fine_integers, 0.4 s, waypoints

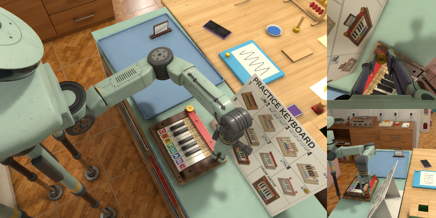R 646 -321 82, 0 0 -100, -88 -48 0, 28. Base. Camera 293 -545 1012, 23 45 -86, 89 -46 0
64582,-32120,8165,-27021,15943,-23,2799,0,0,0

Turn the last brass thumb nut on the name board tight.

64572,-32135,8208,-29201,11463,-14,4299,-105,2,1
